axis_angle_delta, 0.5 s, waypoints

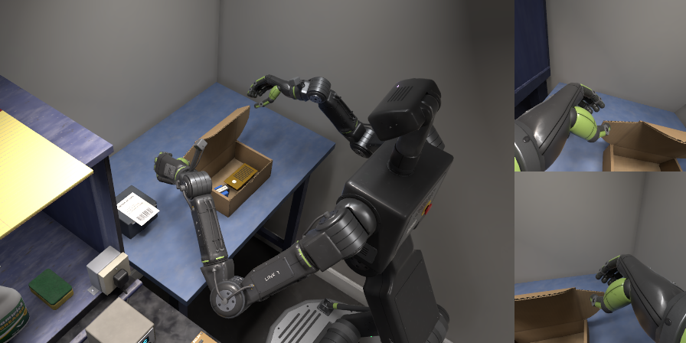R 580 -135 251, 47 54 -70, 87 -39 29, 32, tips 15 24 124, 21 71 125, 4 71 125, -13 71 122, -28 73 109. L 586 219 221, 40 -70 -59, -89 -45 -7, 32, tips 15 -23 124, 21 -70 125, 4 -70 126, -12 -71 121, -27 -73 110. Base. Camera -202 971 1294, 39 -58 -71, -78 -62 9

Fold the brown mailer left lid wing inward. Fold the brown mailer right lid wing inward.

right position: 2.8 -2.6 -3.1; rotation: 0.84 0.46 0.28 16.1; gripper: 3.2; thumb: 0.0 0.0 0.0; ring: 0.0 0.0 0.0; little: 0.0 0.0 0.0
left position: 0.0 0.0 0.0; gripper: 3.2; thumb: 0.0 -0.1 0.0; middle: 0.0 0.0 0.0; ring: 0.0 0.0 0.0; little: 0.0 0.0 0.0
base: 0.0 0.0 0.0
